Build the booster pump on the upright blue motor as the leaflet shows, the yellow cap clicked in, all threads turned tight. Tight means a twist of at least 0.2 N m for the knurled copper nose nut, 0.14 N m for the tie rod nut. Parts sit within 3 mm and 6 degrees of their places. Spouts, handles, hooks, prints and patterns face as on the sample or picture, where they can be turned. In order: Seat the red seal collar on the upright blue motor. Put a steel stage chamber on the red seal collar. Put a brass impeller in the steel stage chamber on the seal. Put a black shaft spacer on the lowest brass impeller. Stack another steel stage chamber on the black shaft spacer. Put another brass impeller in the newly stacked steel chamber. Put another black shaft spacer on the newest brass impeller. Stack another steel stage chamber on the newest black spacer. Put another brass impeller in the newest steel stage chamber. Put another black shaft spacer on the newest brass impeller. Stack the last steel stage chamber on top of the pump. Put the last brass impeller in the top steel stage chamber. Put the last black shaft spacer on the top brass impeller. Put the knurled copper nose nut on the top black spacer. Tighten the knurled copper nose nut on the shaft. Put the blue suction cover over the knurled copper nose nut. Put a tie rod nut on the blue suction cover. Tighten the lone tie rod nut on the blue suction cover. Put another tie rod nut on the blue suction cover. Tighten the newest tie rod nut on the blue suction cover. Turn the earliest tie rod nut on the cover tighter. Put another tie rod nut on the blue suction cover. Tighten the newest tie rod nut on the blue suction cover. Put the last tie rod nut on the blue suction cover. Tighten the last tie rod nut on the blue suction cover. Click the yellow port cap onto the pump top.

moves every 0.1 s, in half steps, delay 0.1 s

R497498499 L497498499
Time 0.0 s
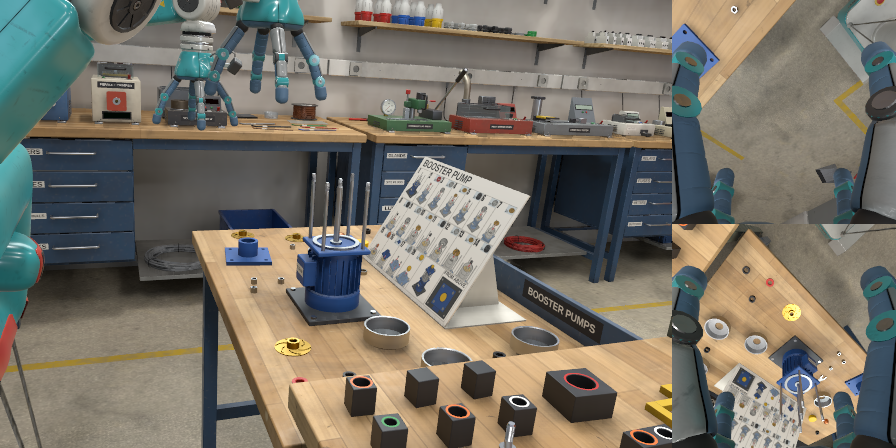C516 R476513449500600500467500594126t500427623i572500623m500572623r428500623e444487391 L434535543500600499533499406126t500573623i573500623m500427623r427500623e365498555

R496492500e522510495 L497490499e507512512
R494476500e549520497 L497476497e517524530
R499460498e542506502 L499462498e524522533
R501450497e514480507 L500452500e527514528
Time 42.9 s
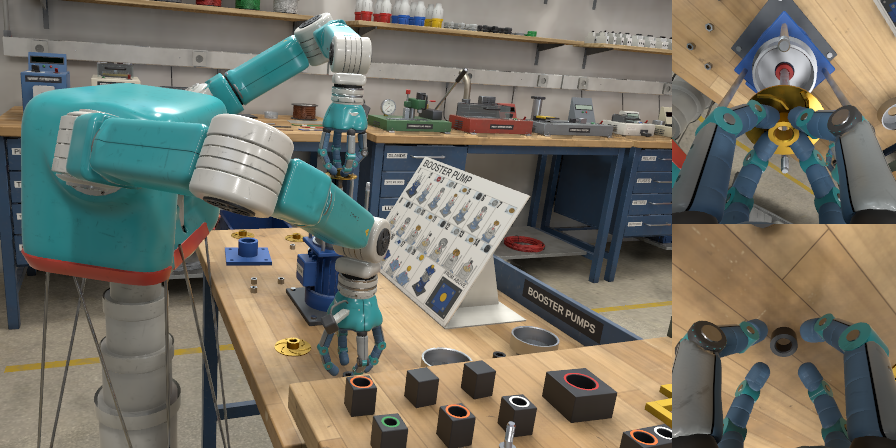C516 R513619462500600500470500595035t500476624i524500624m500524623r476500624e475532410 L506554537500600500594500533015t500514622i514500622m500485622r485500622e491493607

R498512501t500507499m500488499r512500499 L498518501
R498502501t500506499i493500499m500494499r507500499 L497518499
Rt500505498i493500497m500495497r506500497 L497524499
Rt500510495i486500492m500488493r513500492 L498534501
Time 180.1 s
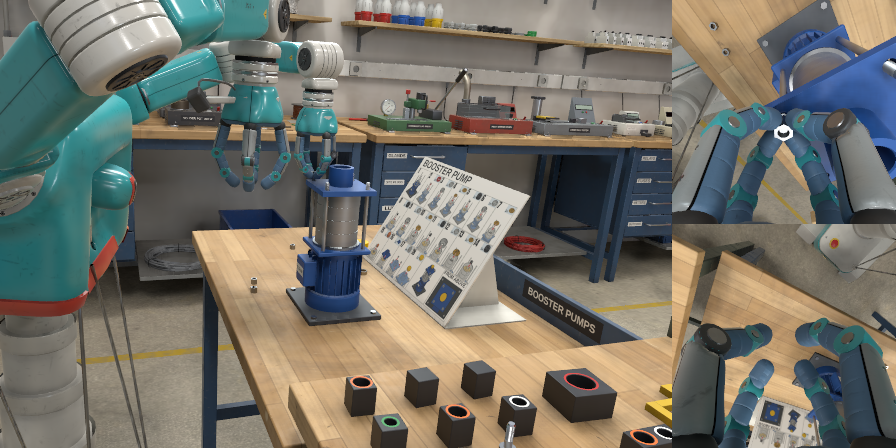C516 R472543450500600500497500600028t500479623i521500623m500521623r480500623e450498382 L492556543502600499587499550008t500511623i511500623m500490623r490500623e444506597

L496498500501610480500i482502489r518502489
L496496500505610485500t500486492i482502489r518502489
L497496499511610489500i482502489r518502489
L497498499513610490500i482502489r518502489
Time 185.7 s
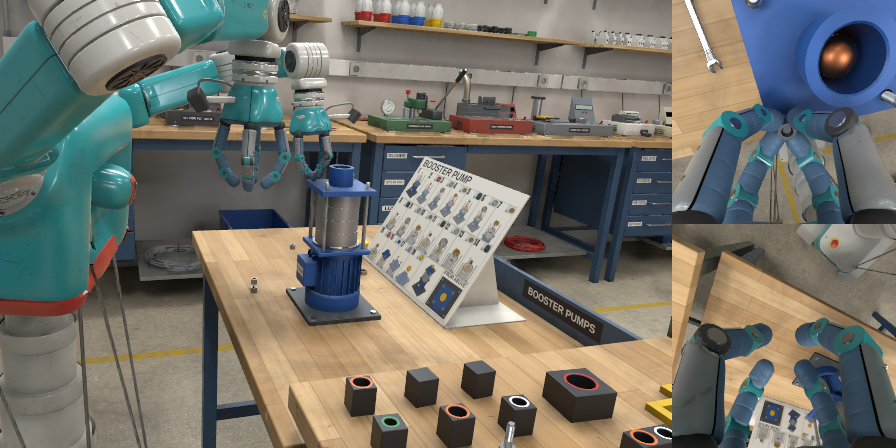C516 R472543451500600500497500600028t500479623i521500623m500521623r480500623e449498382 L492557543512599494563488423007t500512623i510500623m500492621r489500622e443514604

L500496496514620492500i476502483m501520487r520502487
L498498494514618492500i476502483m501519487r520502487
L498498494513618490500i476502483m501519487r520502487e501506502
L496498495513618490500i476502483m501519487r520502488
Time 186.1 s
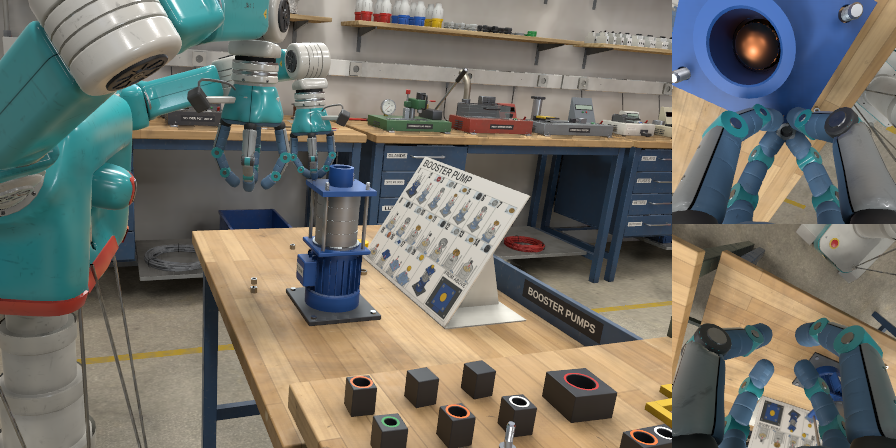C516 R472543450500600500497500600028t500479623i521500623m500521623r480500623e450498382 L492557543512599494480497402007t500512623i510500623m500492622r489500621e444516604

L496498495514620492500t500482488i476502483m501519487r520502488
L496498495514618492500i476502483m501519487r519502488
L494498496516618491500i476502483m502519487r520503488
L494498496514612492500t500486492i481502488m501515491r515502492
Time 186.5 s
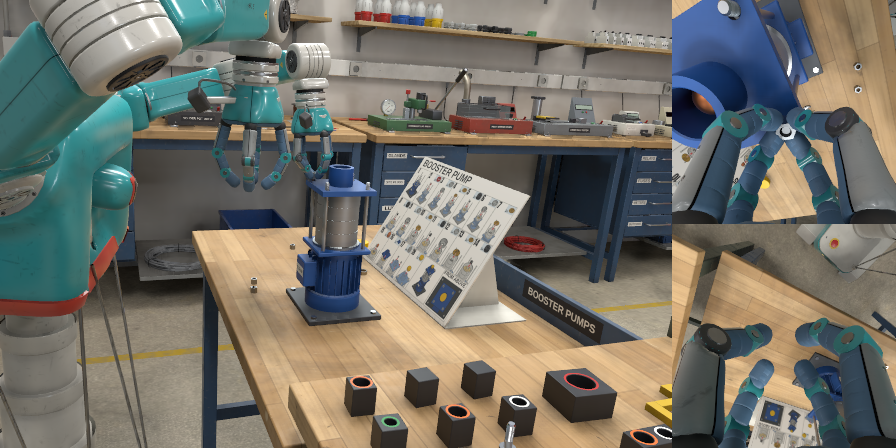C516 R472543450500600500497500600028t500479623i521500623m500521623r480500623e450498382 L493557543513599494412508454007t500512622i510500623m500492622r489500621e445519604

L493496499508570493500t500495498i493501497m500506497r505501498
L493496499500518494500t500501500i501500500m500499500r500500499
L494496500490456497500t500503500i502500499m500499499r499500499
L494494500484408502500t500504500i503500499m500498499r498500499
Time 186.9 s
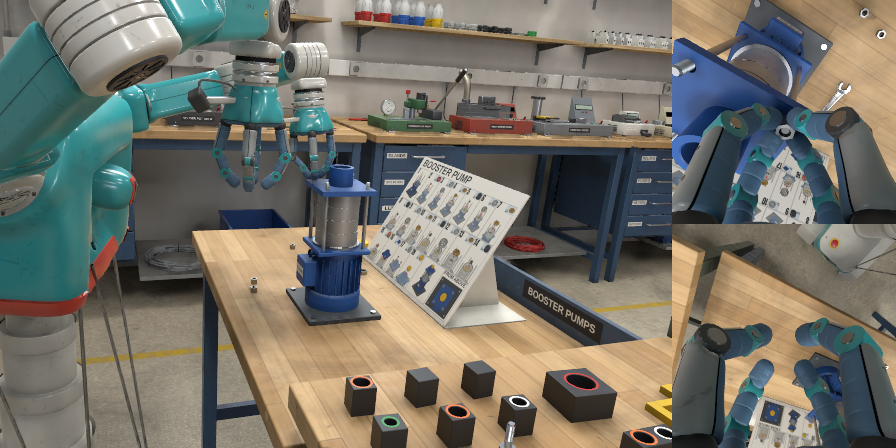C516 R472543450500600500497500600028t500479623i521500623m500521623r480500623e449498382 L493556543514599493401514493010t500513623i512500624m500490623r488500622e445520605

L496496500481386508500t500505500i503500499m500497499r497500500e494486502
L496496500480382510500i507500500m500493500r494500501
L497496499480382508500t500503501m500492500
L497496499480384510500t500500501i502500500m500497500r499500501
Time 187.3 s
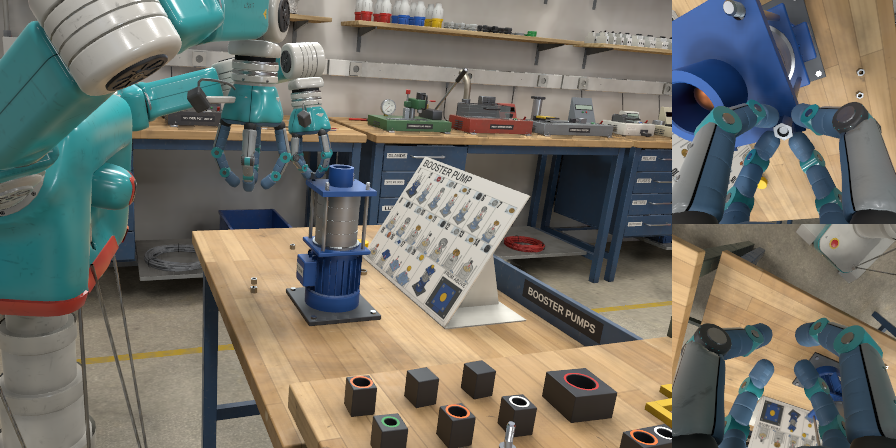C516 R472543450500600500497500600028t500479623i521500623m500521623r480500623e449498382 L492556543516598492435505424019t500518622i515500623m500486622r485500622e443518606

L500496500480384510500i501500501
L500498500480382510500m500502501e496486500
L498498501480384510500
L497496499480382510500
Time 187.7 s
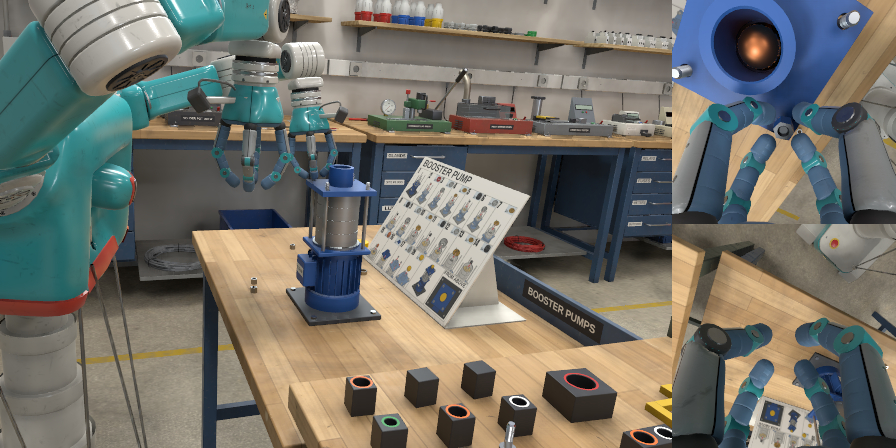C516 R472543450500600500497500600028t500479623i521500623m500521623r480500623e449498382 L492556543516598492516489402022t500518623i517500623m500482623r483500623e443516606

L498498501480382510500r499500500
L500496500480382510500
L498496501480384510500e495484498
L497498499480384510500
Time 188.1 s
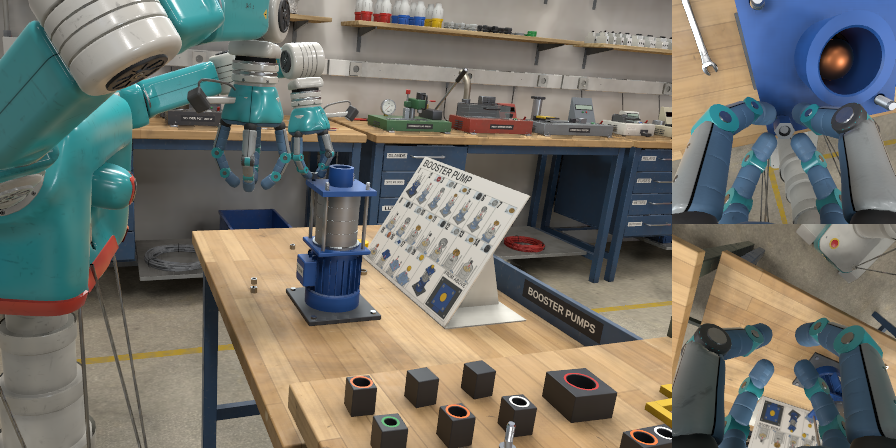C516 R472543450500600500497500600028t500479623i521500623m500521623r480500623e450498382 L492556543516598492591482463021t500518623i517500623m500483623r483500623e442513606

L497498499482384509500
L497498499480382510500
L497496499480384510500
L498496501480384510500t500495499i496500500m500505499r503500500
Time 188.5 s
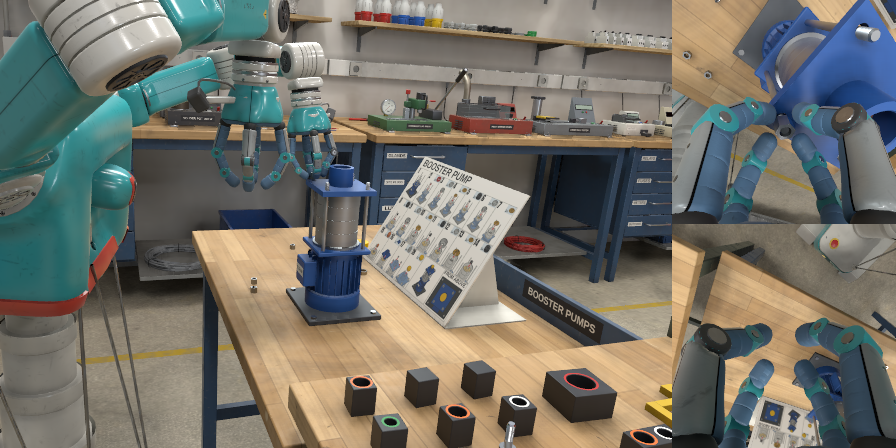C516 R472543450500600500497500600028t500479623i521500623m500521623r480500623e450498382 L492556543517598492587489548021t500518623i517500623m500483623r482500623e441510605

L500498500483382511500t500494500i495500500m500506500r504500500e495480493
L500500500486390512500i495500500
L499498498491432510500t500495500i495500500m500505500r504500500
L499500498499476507500t500495500i495500500r504500501
